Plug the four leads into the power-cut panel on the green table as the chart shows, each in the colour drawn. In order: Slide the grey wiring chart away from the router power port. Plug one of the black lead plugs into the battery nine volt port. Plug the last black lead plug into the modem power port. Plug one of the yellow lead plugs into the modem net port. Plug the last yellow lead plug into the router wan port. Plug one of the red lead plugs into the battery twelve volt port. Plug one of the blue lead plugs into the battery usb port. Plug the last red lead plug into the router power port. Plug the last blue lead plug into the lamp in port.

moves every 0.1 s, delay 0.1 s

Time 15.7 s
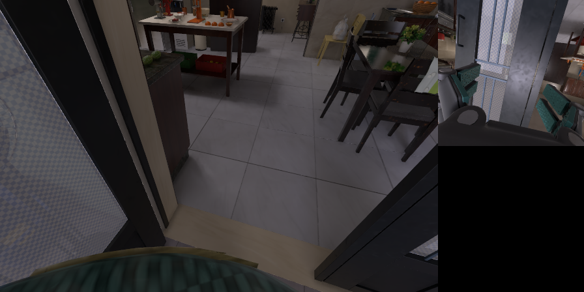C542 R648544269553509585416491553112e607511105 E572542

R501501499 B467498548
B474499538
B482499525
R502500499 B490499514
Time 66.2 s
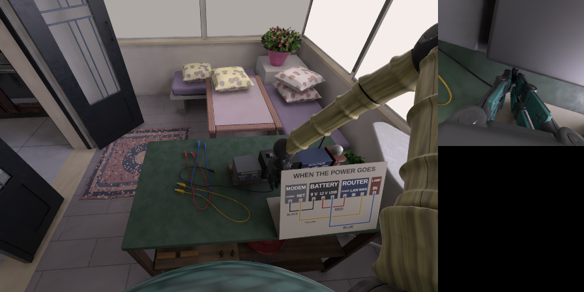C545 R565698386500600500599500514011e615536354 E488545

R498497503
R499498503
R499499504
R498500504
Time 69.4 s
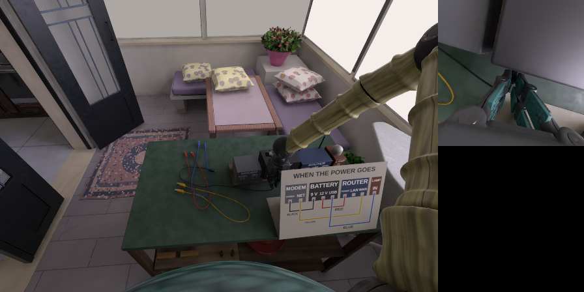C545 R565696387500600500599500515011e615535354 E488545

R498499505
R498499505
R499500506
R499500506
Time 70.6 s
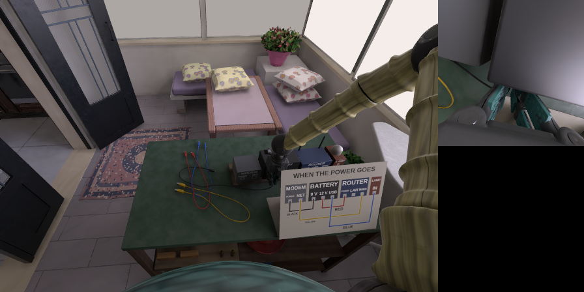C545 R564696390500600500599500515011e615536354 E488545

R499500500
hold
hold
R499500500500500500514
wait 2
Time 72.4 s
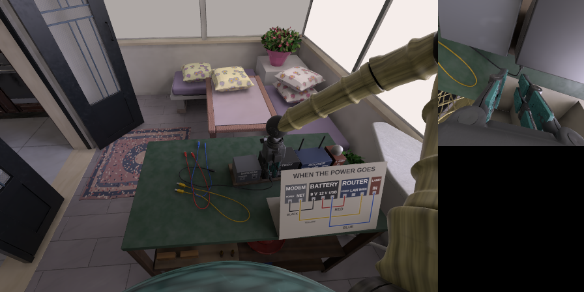C545 R554676387503599483599500515025e615528351 E488545

R449493493500500500500e465493516
R448501488503502501500e459492516
R448508482507507501500e450487515
R457510482510510502500e448483511
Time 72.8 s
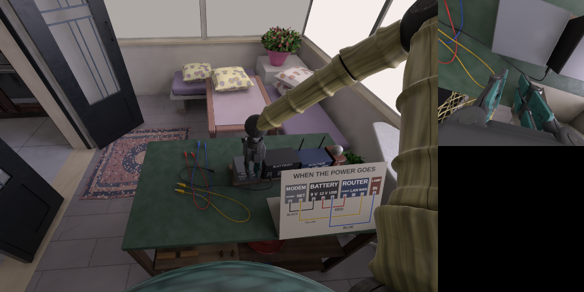C545 R531675382502599488599499510025e596523358 E488545

R473507487510510503500e457480505
R485505492510510503500
R490504494509510504500
R489504494509510503500e465486499
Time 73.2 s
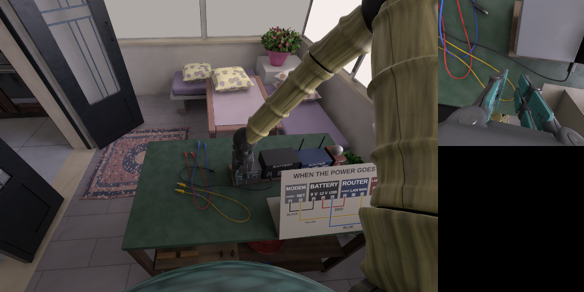C545 R523679378498600503600502494025e577515359 E488545

R489504494509510503500e484497501
R489504495510510505500e514512504
R490504497511511506500e535525507
R490504498511512507500
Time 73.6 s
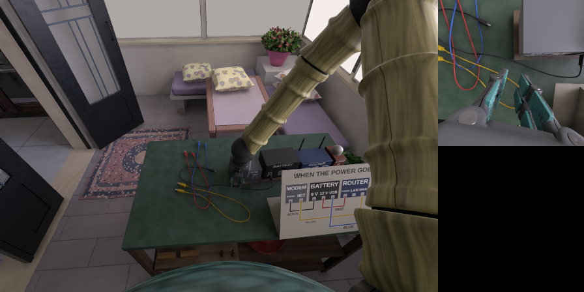C545 R518680376494598518597510480025e579519361 E488545

R487503499511513508500
R480504503514517511500
R475505507516522516503
R475504515512526519500
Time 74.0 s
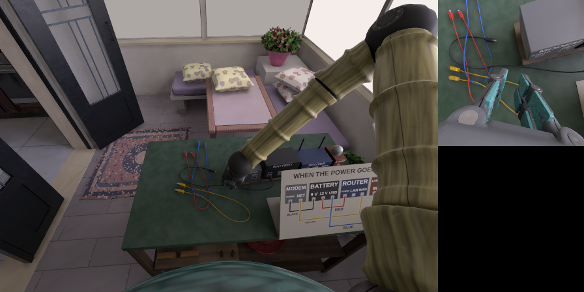C545 R512682377488592536589526463025e593534364 E488545

R476503522506528520507
R478502527501529520500
R481501530496529518506
R484502531491529515500e503523502
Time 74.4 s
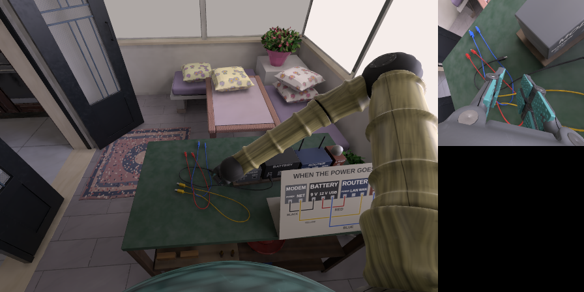C545 R502684387482585549555550433038e604557365 E488545

R485503531485528512500e494514504
R486505528481527508500e484504507
R487505525478526503500e476500509
R487507523476526500500e473505510
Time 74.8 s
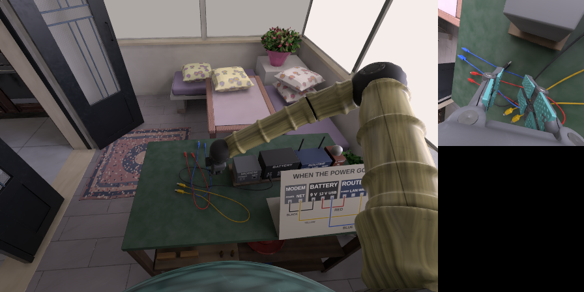C545 R494686401489595530509531405041e598563369 E488545

R488509522477526498500
R489515521481522497500
R489521520485518496500
R491525514492511497500
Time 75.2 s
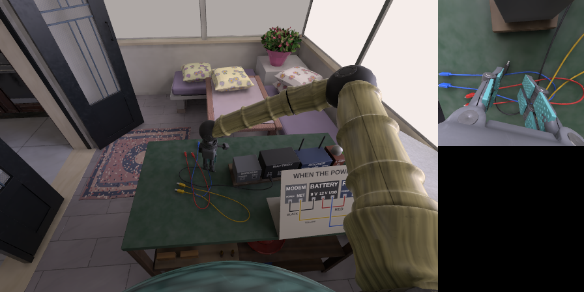C545 R489692411499600502476502403041e584570373 E488545

R494524508497504499500
R499519503
R500512500
R500505500
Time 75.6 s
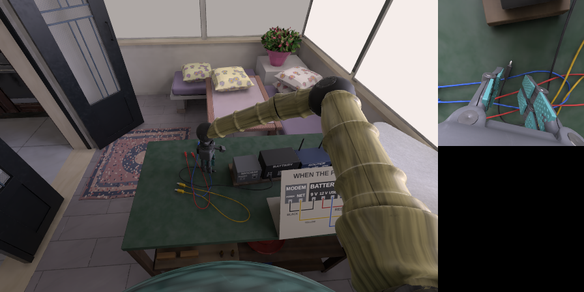C545 R488701413500600499472499404041e579576374 E488545

hold
R500500499
hold
hold
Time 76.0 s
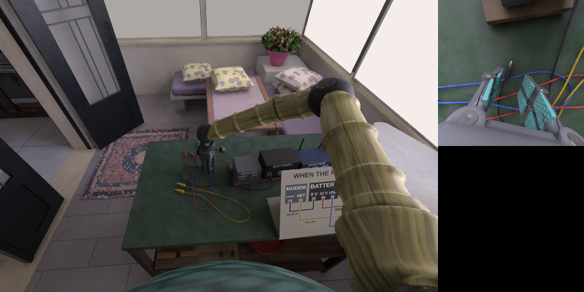C545 R488701413500600500473500404041e579576374 E488545

hold
R499500500500500500479
R499501501501501500500
R500503503
R500504503500502500500
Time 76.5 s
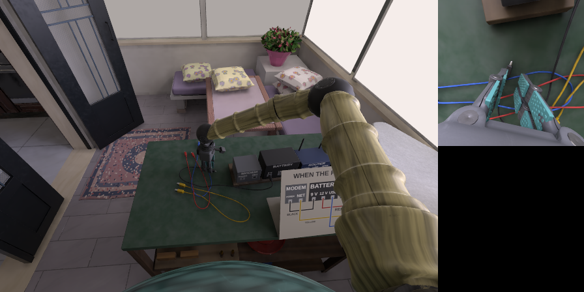C545 R488702413500600501472501404020e579577375 E488545

R500504503
R500504503500502500500
R500504504
R500504504500501500500
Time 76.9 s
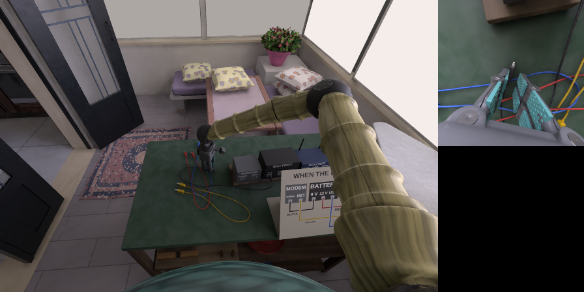C545 R488704415500600500469500405020e578578375 E488545

R500505502
R500505500
R500505500
R500505500
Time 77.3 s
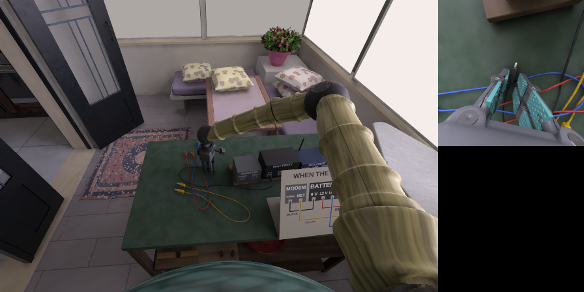C545 R488706416500600500469500405020e577580375 E488545

R500504499
R499503500
R499502500
R500499500
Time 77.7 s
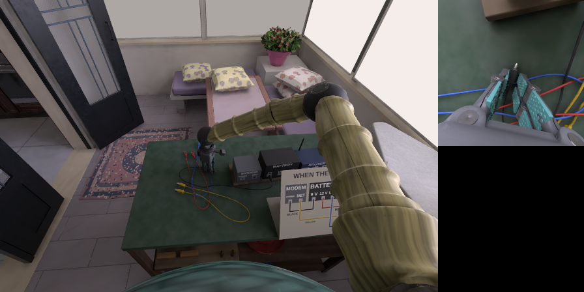C545 R488707416500600500469500405020e577581375 E488545

R500500500
hold
hold
hold
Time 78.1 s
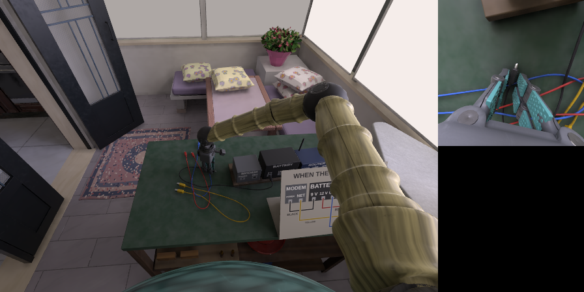C545 R488707416500600500469500405020e577581375 E488545

hold
R500500499500500500480
hold
R500499500
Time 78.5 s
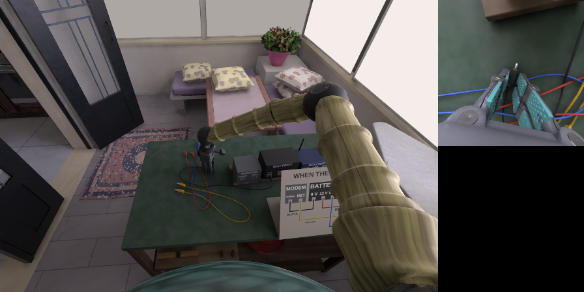C545 R488707416500600500469500405012e577581375 E488545

hold
hold
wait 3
R500491499
R500481498501500500500
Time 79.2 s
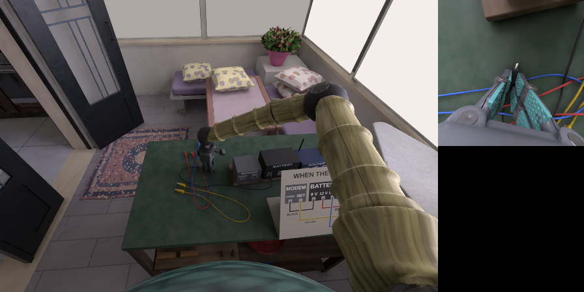C545 R488707415500600500469500405011e578579375 E488545

R502472494503496501500
R505469489506490502500
R507470485510482502500
R509475483515476502500
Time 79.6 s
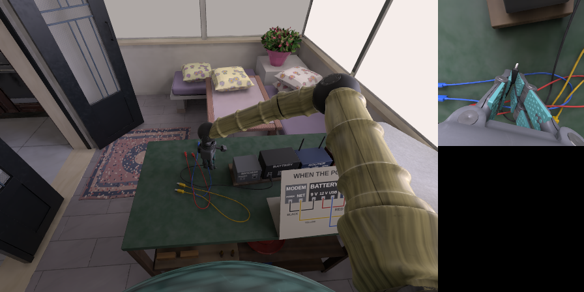C545 R489696413498600505475505403011e583572374 E488545

R510480480518474501500e529477490
R510483477519473500500e527483490
R511487475518472497500e523486491
R512490472516472495500
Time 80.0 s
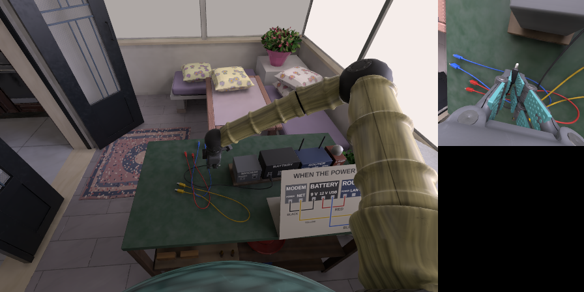C545 R494686403489594532519533408011e597560369 E488545

R514494469512471491500
R515496469509471488500
R515499468505470486500
R516500468502471485500
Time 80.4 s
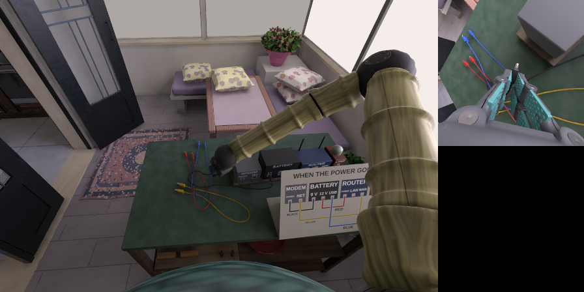C545 R501684389484590542561542433011e599552366 E488545

R518501469498471484500e483466498
R519501471493471483500e474459498
R522501476489472483500
R525501482486474484500
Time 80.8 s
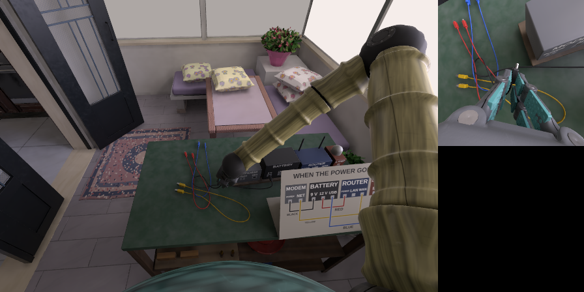C545 R509684376489595531592522467011e590535365 E488545

R523501492487478488500e451452493
R520500501489482492500e454462493
R520501505489483493500e455469494
R522506508491484494500
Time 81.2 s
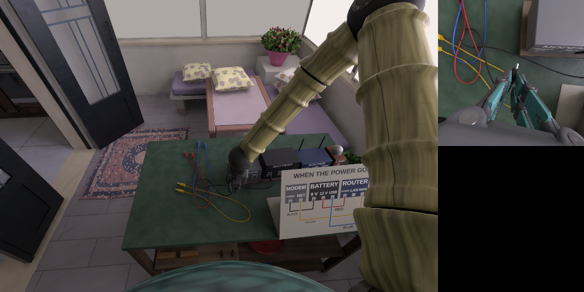C545 R519685373496599511600504497011e571518362 E488545

R526514510492487496500e497505503
R525520511494491498500e513519507
R519523511e510521508
R509519509e502517507
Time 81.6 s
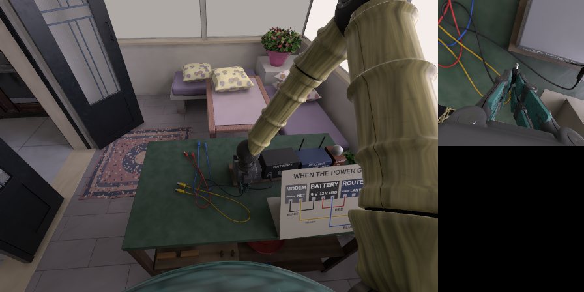C545 R529692377500600500599500514011e573524364 E488545

R501511507
R498504504
R499501503
hold
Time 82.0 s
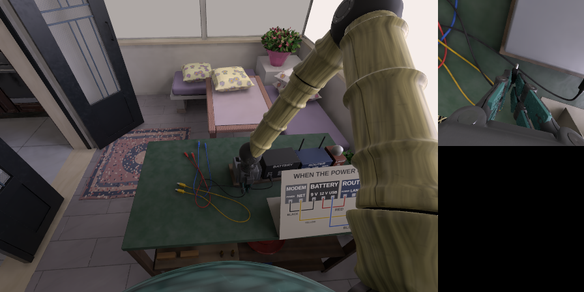C545 R531696380500600500599500514011e573527366 E488545

hold
hold
hold
hold
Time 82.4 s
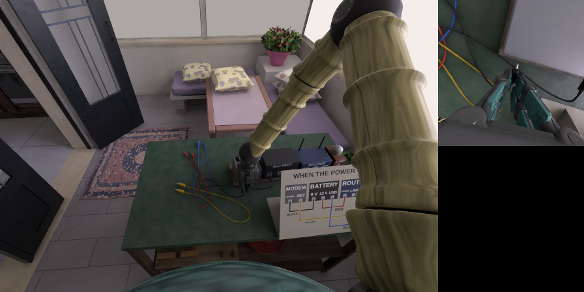C545 R531696380500600500599500514011e573527366 E488545

hold
hold
hold
hold
hold
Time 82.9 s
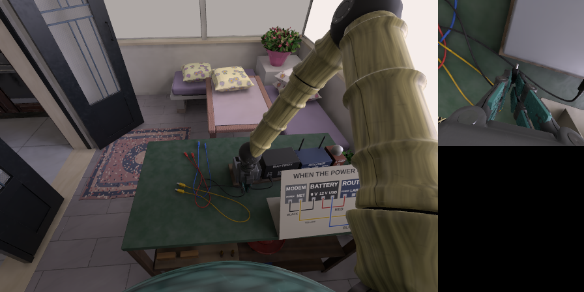C545 R531696380500600500599500514011e573527366 E488545

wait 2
R500499501
R502499503500499500500
R503498504
R501498504
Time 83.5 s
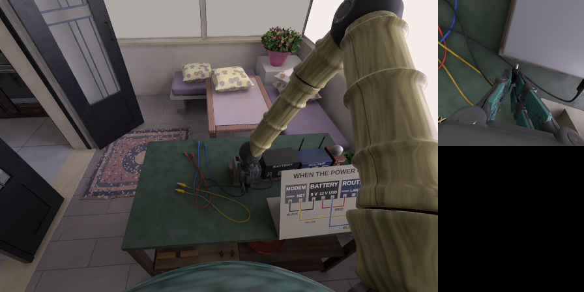C545 R532696381500600500599500515011e575527366 E488545

R499499505
R499500504
R499500504
R499500505
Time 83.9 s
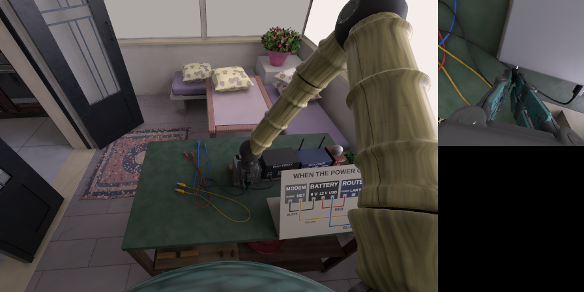C545 R531696382500600500599500515011e576528366 E488545

R499500505
R499499505
R499499506
R499500507
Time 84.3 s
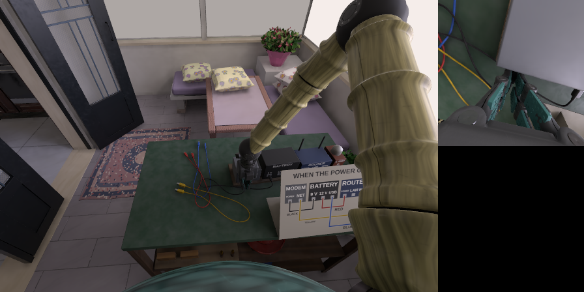C545 R531696384500600499599500515011e578529366 E488545

R498500508501500500500
R498500508
hold
R499500503
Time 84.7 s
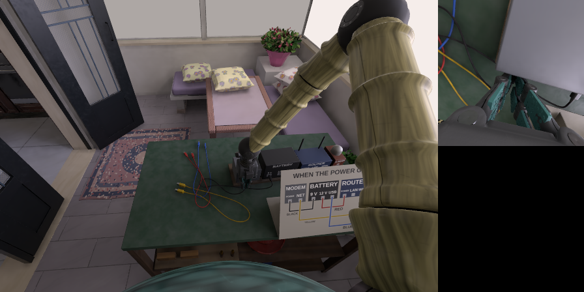C545 R531696385500600499599500515011e578529366 E488545

R500500500
R500500499
hold
hold
